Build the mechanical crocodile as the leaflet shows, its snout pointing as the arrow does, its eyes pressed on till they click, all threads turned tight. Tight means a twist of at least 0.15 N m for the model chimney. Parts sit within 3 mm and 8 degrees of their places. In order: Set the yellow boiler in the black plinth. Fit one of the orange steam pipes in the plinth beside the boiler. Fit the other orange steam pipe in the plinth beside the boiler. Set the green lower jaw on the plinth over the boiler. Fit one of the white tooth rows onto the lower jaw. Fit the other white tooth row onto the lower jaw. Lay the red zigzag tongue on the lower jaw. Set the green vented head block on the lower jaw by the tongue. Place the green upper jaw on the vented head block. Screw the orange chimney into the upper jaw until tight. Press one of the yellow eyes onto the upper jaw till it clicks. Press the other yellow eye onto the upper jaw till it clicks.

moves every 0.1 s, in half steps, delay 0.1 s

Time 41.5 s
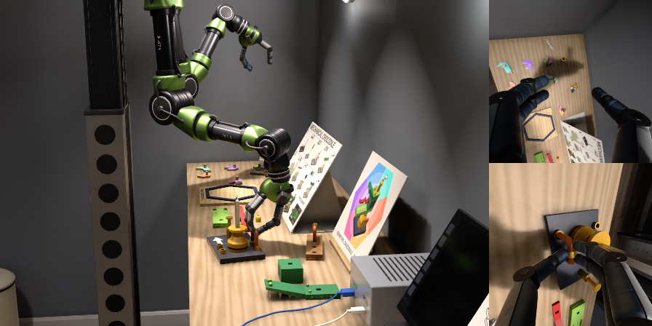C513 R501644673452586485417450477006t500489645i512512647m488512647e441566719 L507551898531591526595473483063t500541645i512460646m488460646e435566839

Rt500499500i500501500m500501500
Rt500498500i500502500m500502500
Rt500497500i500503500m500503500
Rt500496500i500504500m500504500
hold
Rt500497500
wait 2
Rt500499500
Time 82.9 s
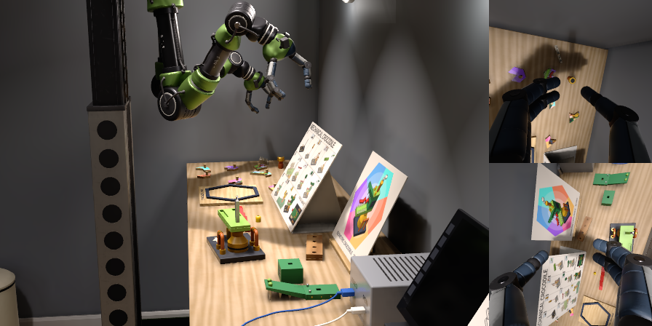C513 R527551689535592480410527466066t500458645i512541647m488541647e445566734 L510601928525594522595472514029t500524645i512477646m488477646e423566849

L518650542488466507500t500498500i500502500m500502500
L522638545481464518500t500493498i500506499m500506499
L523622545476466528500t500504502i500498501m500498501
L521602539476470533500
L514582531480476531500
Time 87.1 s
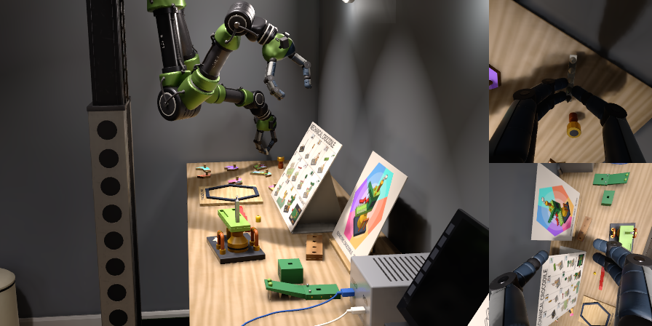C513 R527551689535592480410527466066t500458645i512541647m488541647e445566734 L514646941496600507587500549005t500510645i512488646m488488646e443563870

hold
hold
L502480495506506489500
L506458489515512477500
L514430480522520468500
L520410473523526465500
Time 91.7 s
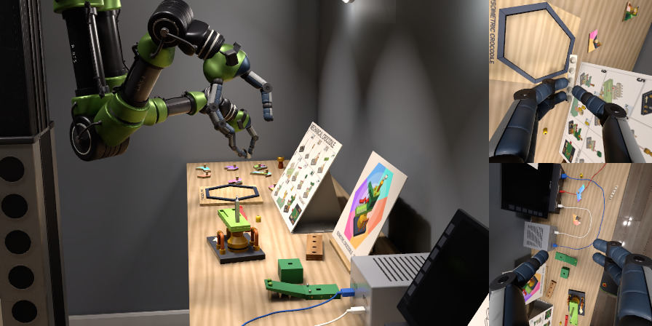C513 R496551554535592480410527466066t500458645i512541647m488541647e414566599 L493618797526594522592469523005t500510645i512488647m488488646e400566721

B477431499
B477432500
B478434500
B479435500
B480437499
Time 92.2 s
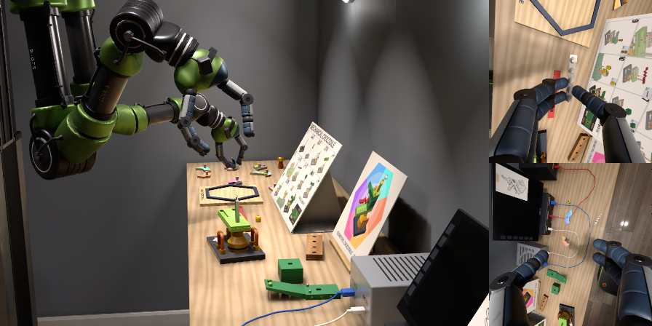C513 R486551515535592480410527466066t500458645i512541647m488541647e405566560 L485618758526594522592469523005t500510645i512488647m488488646e391566682

B480439499
B481442500
B482445500
Li500509496 B482447499
B483450499
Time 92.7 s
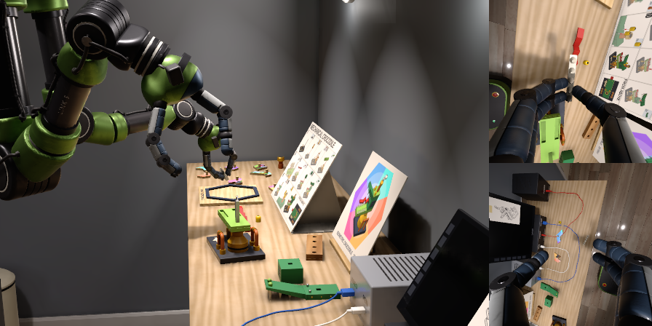C513 R479551483535592480410527466066t500458645i512541647m488541647e397566526 L478618727526594522592469523005t500510645i512488647m488488646e383566648

B485454500
B486457500
B487461500
B488465500
B490468500
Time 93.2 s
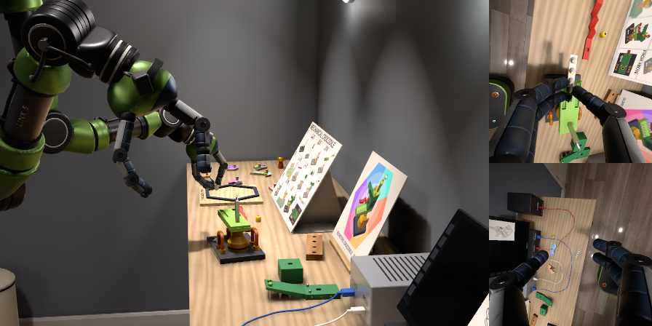C513 R472551454535592480410527467066t500458645i512541647m488541647e391566500 L471618697527594522592469523005t500510645i512488646m488488646e377566623

B491472500
B492477500
B493481500
B495485500
B497490500
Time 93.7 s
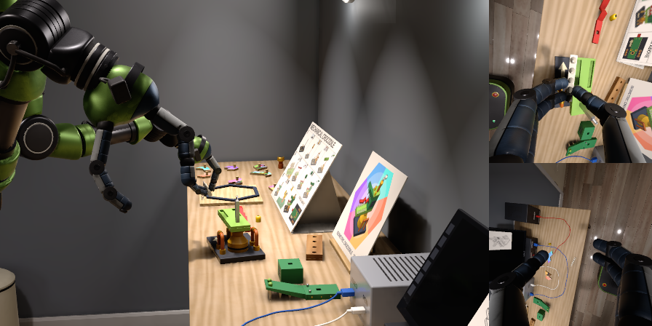C513 R469551440535592480410527467066t500458645i512541647m488541647e387566485 L468618684527594522592469523005t500510645i512488646m488488646e374566608

B499495500
hold
hold
hold
hold
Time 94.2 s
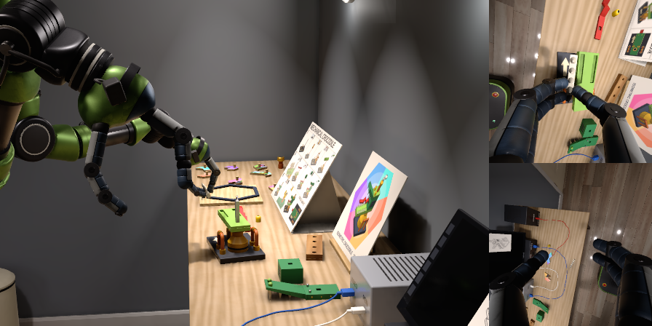C513 R468551437535592480410527466066t500458645i512541647m488541647e386566482 L467618680526594522592469523005t500510645i512488646m488488646e373566605

hold
hold
hold
hold
hold
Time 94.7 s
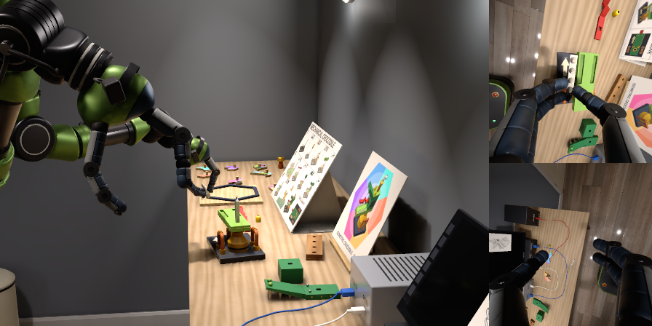C513 R468551437535592480410527466066t500458645i512541647m488541647e386566482 L467618680527594522592469523005t500510645i512488646m488488646e373566605

L516508509494500511500
L534516515490498523500
L551528521485496534500
L555538522485496538500
L550542519483496539500
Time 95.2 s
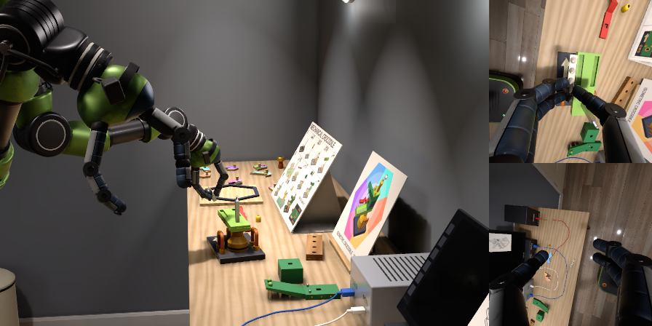C513 R468551437535592480410527466066t500458645i512541647m488541647e386566482 L472622682514598517595482525005t500510645i512488646m488488646e380565611

L542538516485496538500
L530534510487496533500
L519528506490498525500
L509520501
hold
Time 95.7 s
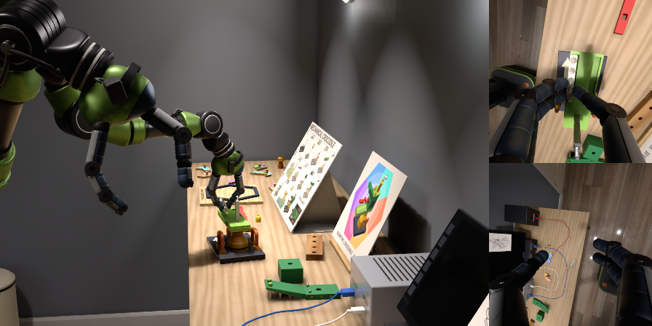C513 R468551437535592480410527466066t500458645i512541647m488541647e386566482 L480629685491599508596507528005t500510645i512488646m488488646e399557624

L499502498
hold
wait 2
L498498501499500498500
L496500500498500488500
L494500500496500478500
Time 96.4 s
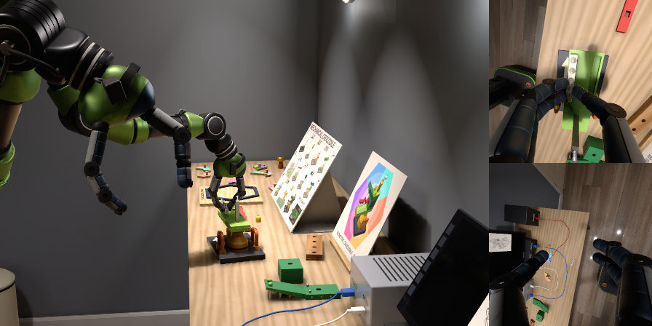C513 R468551437535592480410527466066t500458645i512541647m488541647e386566482 L480631685489599506596509528005t500510645i512488646m488488646e402556625

L491502499495500470500
L492502501496500467500
L494504500497498475500
L496506501
L496506501
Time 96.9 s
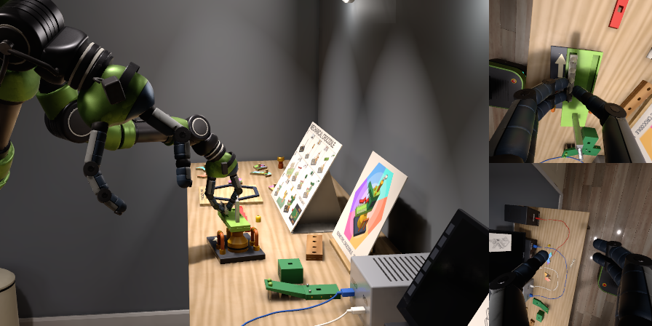C513 R468551437535592480410527466066t500458645i512541647m488541647e386566482 L480631685507600503596492528005t500510645i512488646m488488646e395559623

L496504501
L494502502
L494500502
L497500503498502507500
L501502502496502517500
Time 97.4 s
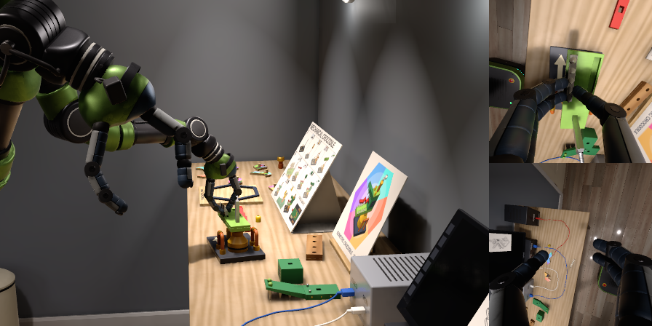C513 R468551437535592480410527466066t500458645i512541647m488541647e386566482 L479632685508600503595491529005t500510645i512488646m488488646e394560623

L505502502494502524500
L505504502494502524500
L504504500498502518500
L501504497504500511500
L500504496511500506500
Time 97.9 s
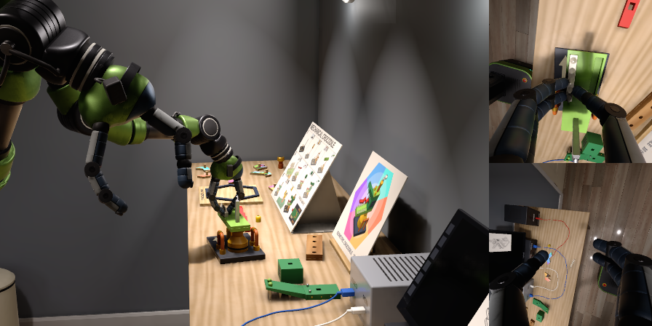C513 R468551437535592480410527466066t500458645i512541647m488541647e386566482 L480634686494600500596506527005t500510645i512488646m488488646e401556627

L498506494512500504500
L499506496510500503500t500492497i500509496m500509496
hold
hold
hold
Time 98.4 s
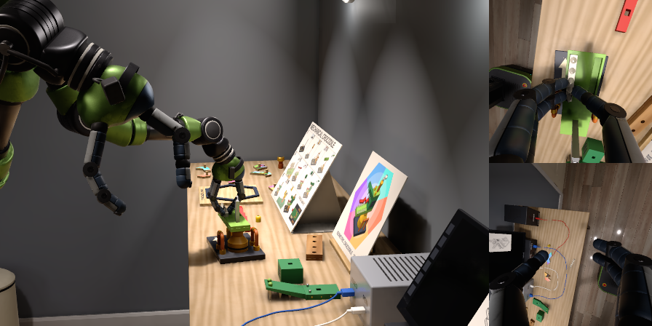C513 R468551437535592480410527466066t500458645i512541647m488541647e386566482 L480634685492599507596506528005t500510645i512488646m488488646e401556626

L498500501
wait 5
Lt500495498i500506498m500506498
Lt500499500i500501500m500501500
Lt500501500i500499500m500499500
Lt500503500i500498500m500498500
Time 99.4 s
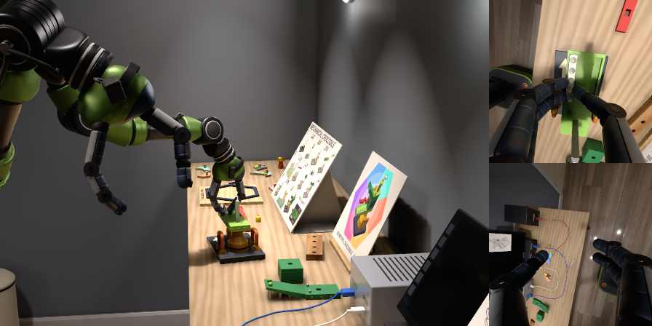C513 R468551437535592480410527466066t500458645i512541647m488541647e386566482 L480634685492599507596506528006t500510645i512488646m488487647e401556626

Lt500504500i500497500m500497500
Lt500508500i500496499m500495499
Lt500509501i500496500m500496500
Lt500509501i500498500m500499500
Lt500507501
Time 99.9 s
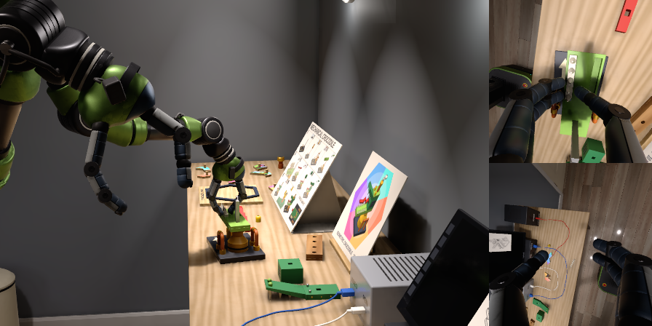C513 R468551437535592480410527466066t500458645i512541647m488541647e386566482 L480634685492599507596506528016t500516645i512483646m488482646e401556626

hold
Lt500504501
hold
L500488500
L498460501t500502501
L498434501t500500501
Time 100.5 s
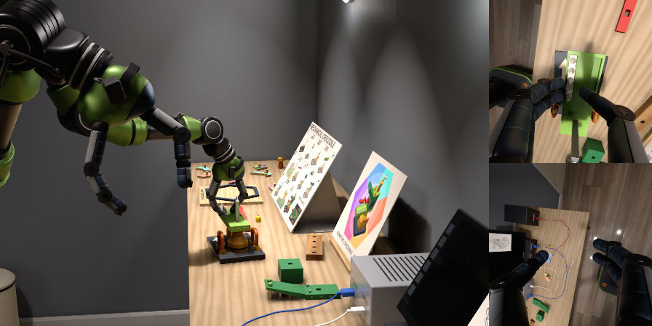C513 R468551437535592480410527466066t500458645i512541647m488541647e386566482 L480633685492599507596506528020t500520645i512482646m488483647e401556626

L497422499t500497500
L497432497
L497456497
hold
hold
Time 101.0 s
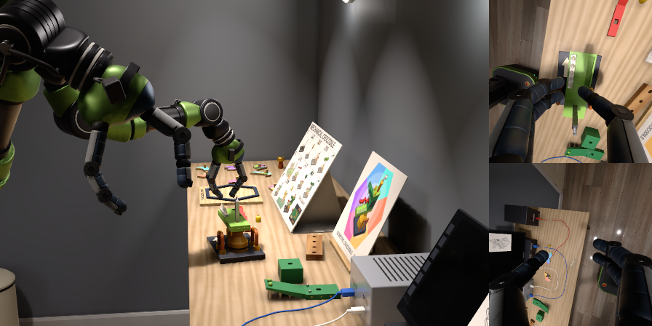C513 R468551437535592480410527466066t500458645i512541647m488541647e386566482 L480621685492599507596506528020t500520646i512482646m488483647e399558624

hold
hold
L490472495508506486500
L479440489515512471500
L462406478522520455500
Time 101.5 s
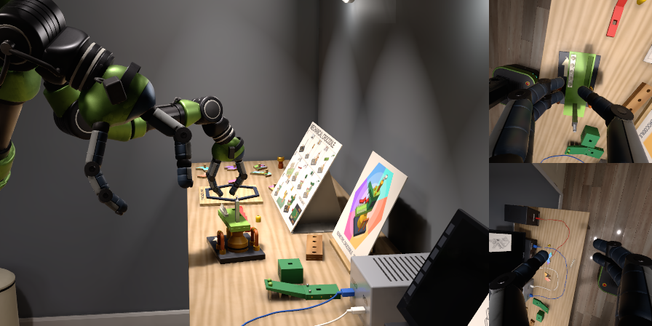C513 R468551437535592480410527466066t500458645i512541647m488541647e386566482 L480619685493599508596505527020t500519646i512482646m488483647e398558624

L447382469528526449500
L437368464526528456500
L434360461521528471500
L434360461515526488500
L434360461509526501500
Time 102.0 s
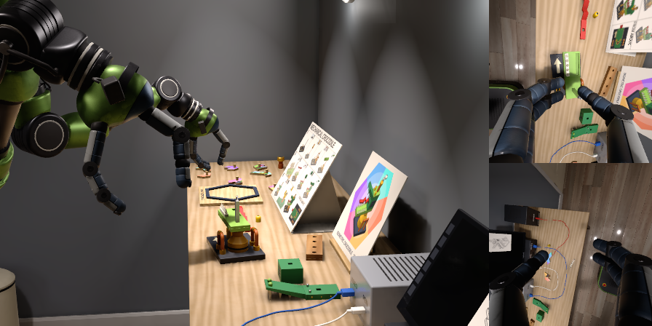C513 R468551437535592480410527466066t500458645i512541647m488541647e386566482 L471596680525594521596473509020t500519646i512482646m488483647e378565609

L434362461507524508500
L432364462505524509500
L432376462508520505500
L435390465509518501500
L446408469510514498500
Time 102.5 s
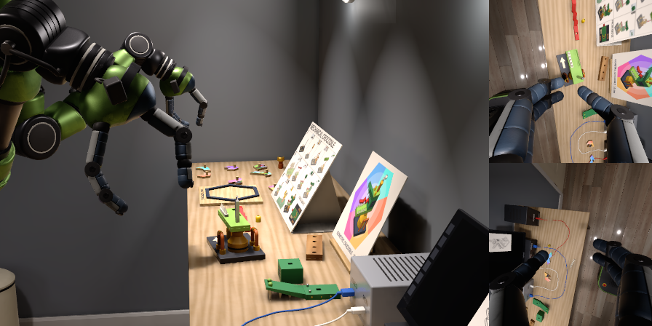C513 R468551437535592480410527466066t500458645i512541647m488541647e386566482 L458568673528593523596474491020t500519646i512482646m488483647e375566608

L454426475507510497500
L464442479505506496500
L473456485
L481472490
L490484495
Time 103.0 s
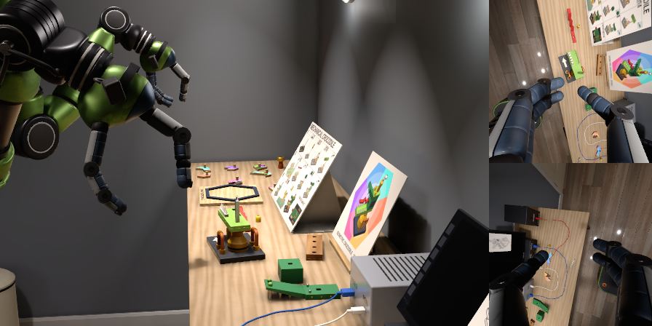C513 R468551437535592480410527466066t500458645i512541647m488541647e386566482 L449554668531591526595472483020t500519646i512482646m488483647e374566608

hold
hold
hold
B500501500
B501507500
